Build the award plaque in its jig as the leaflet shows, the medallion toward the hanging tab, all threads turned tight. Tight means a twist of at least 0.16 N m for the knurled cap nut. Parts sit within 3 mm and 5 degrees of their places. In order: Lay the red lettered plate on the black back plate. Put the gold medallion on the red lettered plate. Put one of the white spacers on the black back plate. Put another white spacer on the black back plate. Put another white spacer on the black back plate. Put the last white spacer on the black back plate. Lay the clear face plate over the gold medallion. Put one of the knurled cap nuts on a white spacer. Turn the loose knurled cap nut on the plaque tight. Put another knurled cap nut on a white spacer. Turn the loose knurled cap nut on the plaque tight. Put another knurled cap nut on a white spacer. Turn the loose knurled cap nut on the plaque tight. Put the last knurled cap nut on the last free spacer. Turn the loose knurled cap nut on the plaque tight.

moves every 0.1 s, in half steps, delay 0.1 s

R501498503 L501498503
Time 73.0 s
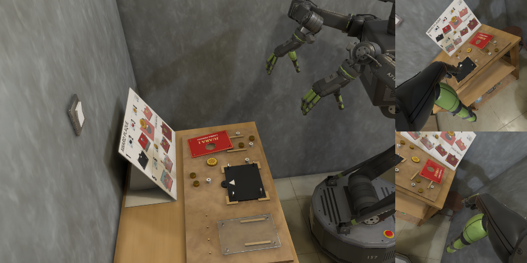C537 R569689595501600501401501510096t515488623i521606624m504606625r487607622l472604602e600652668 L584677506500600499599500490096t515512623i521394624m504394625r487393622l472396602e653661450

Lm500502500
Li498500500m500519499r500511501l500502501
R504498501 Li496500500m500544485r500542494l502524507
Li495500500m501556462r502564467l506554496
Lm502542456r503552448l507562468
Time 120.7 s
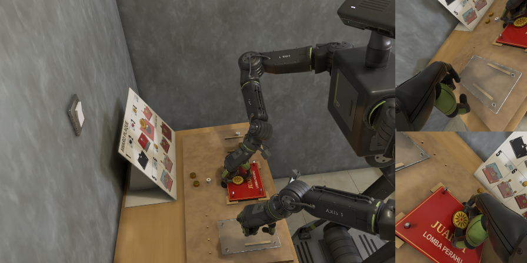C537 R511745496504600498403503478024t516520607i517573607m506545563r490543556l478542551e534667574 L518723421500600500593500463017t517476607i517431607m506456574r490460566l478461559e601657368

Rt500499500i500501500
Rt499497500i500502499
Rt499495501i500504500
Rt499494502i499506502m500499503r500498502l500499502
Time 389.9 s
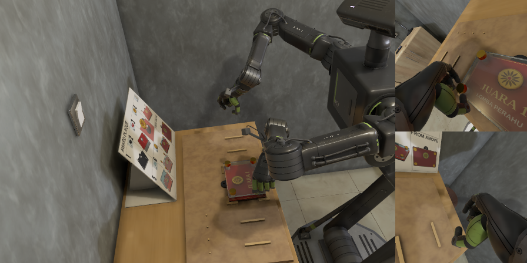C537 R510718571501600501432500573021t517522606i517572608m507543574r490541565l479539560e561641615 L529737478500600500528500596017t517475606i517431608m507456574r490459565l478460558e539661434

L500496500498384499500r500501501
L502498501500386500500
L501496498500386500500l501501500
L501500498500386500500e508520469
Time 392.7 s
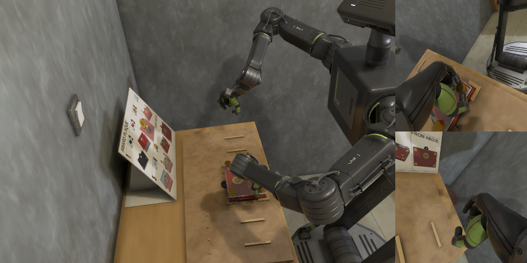C537 R510718571500600501432500573021t517522606i517572608m507543574r490541565l479539560e561641615 L528738477500600500437500422009t518471605i518437607m507456572r491460564l479461558e550670406

L504498499500618500500m500500497r500500497l501499497
L503498499499618502500m500500497
L503498499499616502500t500495498i501507497m500500497r500500497l500500498
L503498497499616502500m500500497r499500497l500500498
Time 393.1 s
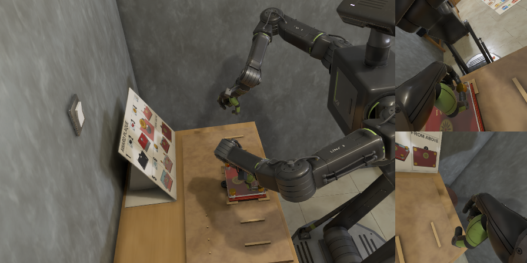C537 R510718571501600501432500573021t517522606i517572608m507543574r490541565l479539560e561641615 L529738478500600501400500500008t518470606i518437608m507456569r491460561l479460554e542669425

L503498497499616502500m500500497l500500498e483480564
L503500497499616502500
L501500496499616502500m500500497r500499498l500499499
L501500496499614502500
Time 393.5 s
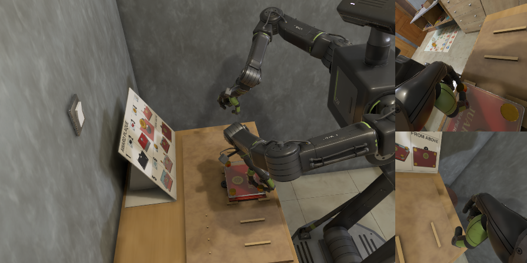C537 R510718571500600501432500573021t517522606i517572608m507543574r490541565l479539560e560640615 L529738478500600501436500577008t518470606i518437608m507456565r490460558l479460552e539664435

L501500498499614502500e495464515
L501500498500616500500m500499499r500498499l500499499
L501498498500616500500
L499498497500616500500
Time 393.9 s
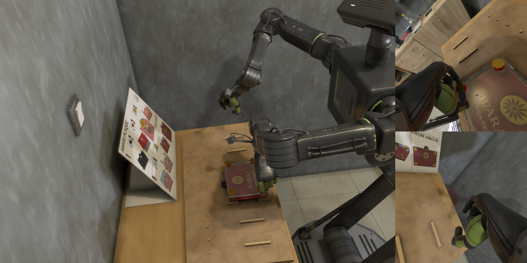C537 R510718571501600501432500573021t517522606i517572608m507543574r490541565l479539560e561641615 L529738477500600500518500598008t518469606i518437608m507456563r490459556l478459551e539656435

L499500497500614500500e508472456
L499500497500614500500
L499500497502616501500
L499500497502616501500e530468415
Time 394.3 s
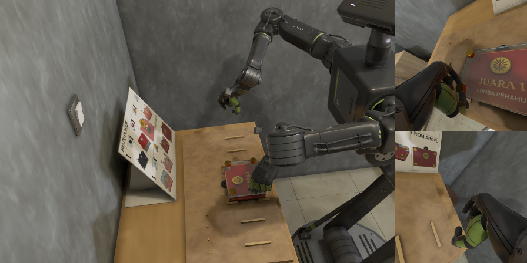C537 R510718571500600501432500573021t517522606i517572608m507543574r490541565l479539560e561641615 L529738477500600499587500549008t517470606i518437608m507455563r490458556l478458551e541648424

L500500500501616498500e544498384
L498500499500616500500e553504389
L498500499502610501500e551490414
L501498498502604501500e547492433
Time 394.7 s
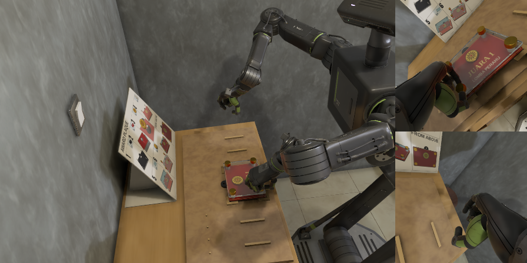C537 R510718570501600501432500573021t517522606i517572608m507543574r490541565l479539560e561641615 L528738477500600499593499464008t518470606i518437608m507455563r490458556l478458551e552646403

L500498500502582501500e531494457
L500498500502542501500
hold
hold
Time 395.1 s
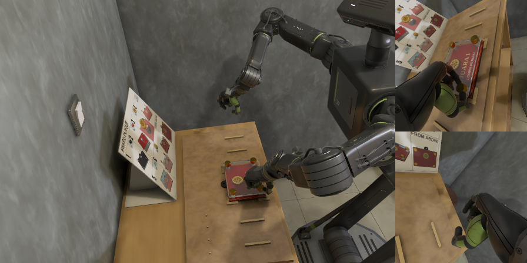C537 R510718571500600501432500573021t517522606i517572608m507543574r490541565l479539560e561641615 L528738477499600499566500425008t518470606i518437608m507455563r490458556l478458551e555645398

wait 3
L502500501
hold
hold
Lt500498499i501504498
Lt500499500i500501500e501510496
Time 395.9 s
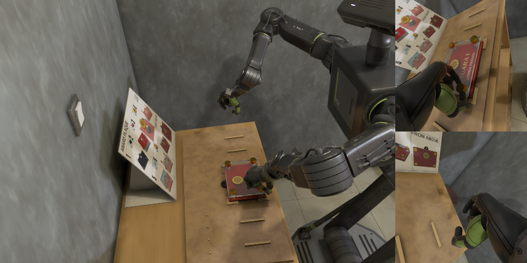C537 R510718570500600501432500573021t517522606i517572608m507543574r490541565l479539560e561641615 L528738477499600500567500425008t518470606i518437608m507455563r490458556l478458551e556645398

L502500501500490500500t500502500i500498500e506532487
L502498501500468500500t500504501i500496500e508554482
L502496501500442500500t499505501i499495500e503572490
L503494499500412500500t500504501
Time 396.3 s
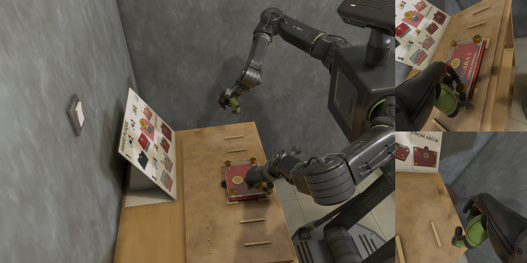C537 R510717570500600501432500573021t517522606i517572608m507543574r490541565l479539560e561641615 L528738477500600500578500437013t518473607i518434608m507455563r490458556l478458551e557655395

L504496499500392500500t500502499
L504494501499384502500t500500499m500501505r500500503l500502504e448550584
L504498501497384501500m500502507r500501504l500501503e446540596
L504498501498386499500m500502508r500502507l501502506e451520606
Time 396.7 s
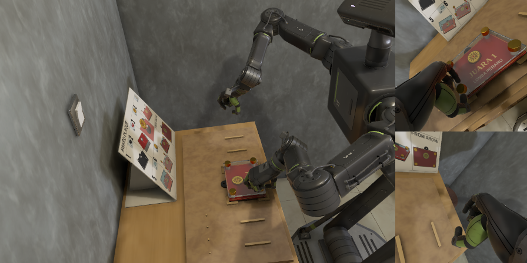C537 R510717571500600501432500573021t517522606i517572608m507543574r490541565l479539560e561641615 L528738477500600501599500512016t518475606i517431608m507456565r490458558l478460553e548667409

L506498502498384499500m499500506e452482610
L504496501496384501500m499499504r500500504l500500503e459458613
L503496499496384501500r500500502l500500502e473460590
L503496499498384499500m500500502r500500502l500500502e484468568
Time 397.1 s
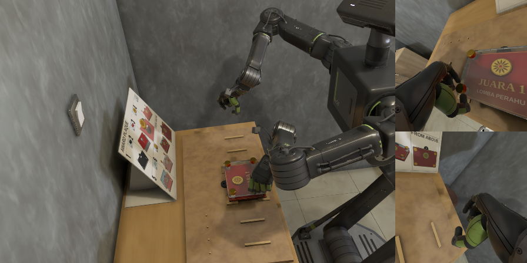C537 R510718571500600501432500573021t517522606i517572608m507543574r490541565l479539560e561641615 L529738478500600500555500584016t517475606i517431608m506456573r490459564l478460558e540662430

L503496499498384499500e492482546
L502496501498384499500e496494532
L500496500500384500500r500500501
L500498500500384500500
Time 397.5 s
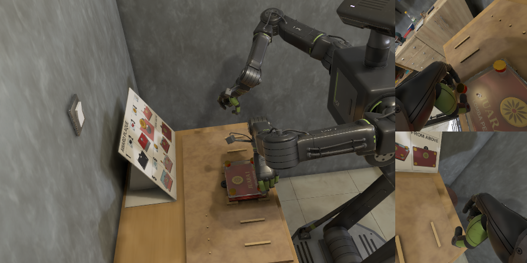C537 R510717571500600501432500573021t517522606i517572608m507543574r490541565l479539560e560641615 L529737478500600500471500596016t517475606i517431608m506457574r490460565l479461559e539661437

L501500498500386500500
L501498498500388500500
L501498498500386500500
L501498498502386501500e517512434
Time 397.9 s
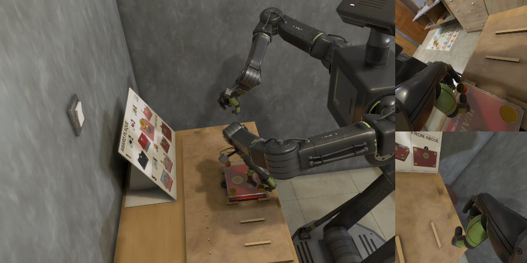C537 R510718571500600501432500573021t517522606i517572608m507543574r490541565l479539560e561641615 L529738478500600500408500540016t517475606i517431608m506457574r490460566l479461559e540667429

L499498497501386503500
L499498497500386500500e532514416
L501498498500386500500
L501500496502386501500
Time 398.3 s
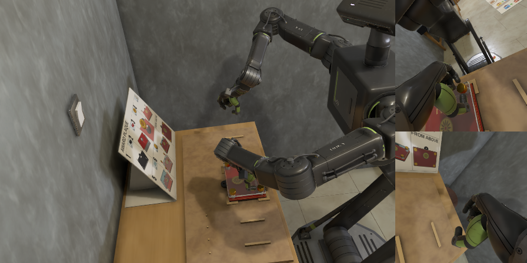C537 R510718571501600501432500573021t517522606i517572608m507543574r490541565l479539560e561641615 L528738478501600499411500455016t517475606i517431608m506457574r490460566l479461559e547669411

L501502496501388503500
L501504496499392502500
L503502499501404503500
L504498501504444501500
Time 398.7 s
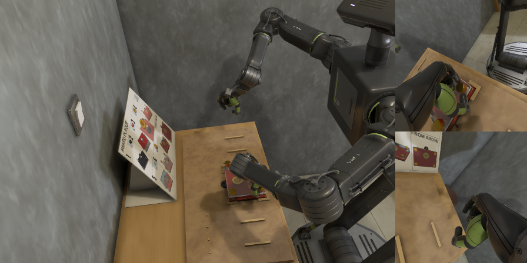C537 R510717570500600501432500573021t517522606i517572608m507543574r490541565l479539560e561641615 L527739477501600499473499404016t517475606i517431608m506457574r490460566l479461559e557666395

hold
hold
Lt500499500i500502500
Lt500495500i501505500
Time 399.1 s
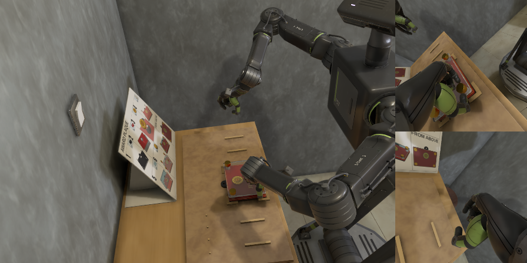C537 R510718571501600501432500573021t517522606i517572608m507543574r490541565l479539560e561641615 L528739477500600501489501401016t517475606i517431608m506457574r490460566l479461559e559666393

L503498499499502502500i501506500
Li501506500
L503498499500504500500t500498500i500502500
L503500499500520500500t500501499i500502498
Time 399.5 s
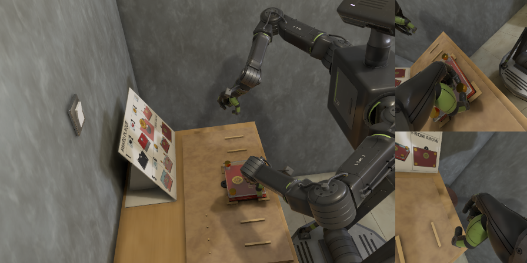C537 R510718571500600501432500573021t517522606i517572608m507543574r490541565l479539560e561641615 L528739477500600500487500401010t517471607i518436609m506457574r490460566l479461559e559666393

L503500499500540500500t500499498i501504497m500500498r500500498l500500498
L502498501500568500500t500497498i501507497m500500497r500500497l501500497
L503498499499596502500m500500497
L504498499499610502500t500495499i501507498m500500497r500500497l501499497
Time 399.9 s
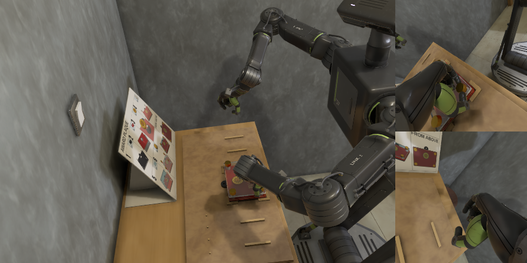C537 R510718571500600501432500573021t517522606i517572608m507543574r490541565l479539560e561641615 L528739477500600500450500413009t518471606i518437608m506457572r490460564l479461557e552669402

L504498501500614500500m500500497r500500497
L504498499500618500500m500500497l500500498
L504498499500616500500i501507497m500500497r500500497l500500498
L503498497497616501500m500500497l500500498
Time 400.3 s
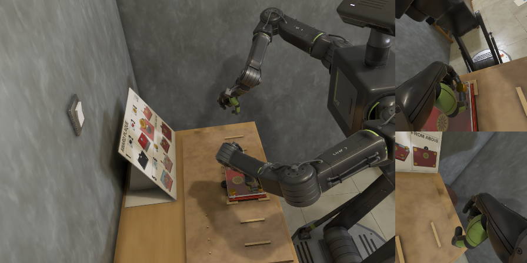C537 R510718571501600501432500573021t517522606i517572608m507543574r490541565l479539560e561641615 L528739478500600501402500482008t518470606i518437608m506457569r491460561l479460555e543669421

L503500497499616502500
L503500497499616502500m500500497r499499498l500499498e484480562
L503500497499616502500
L501500498499616502500
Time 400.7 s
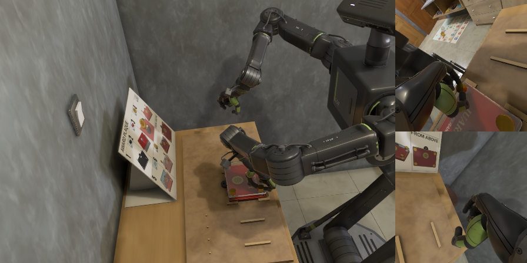C537 R510717571500600501432500573021t517522606i517572608m507543574r490541565l479539560e560641615 L529739478500600501423500564008t518470606i518437608m506457565r490459558l479459552e539665434

L501500498499616502500m500499498r500499498l500499499
L501500498499616502500
L501500498500618500500e497458501
L499500497500616500500
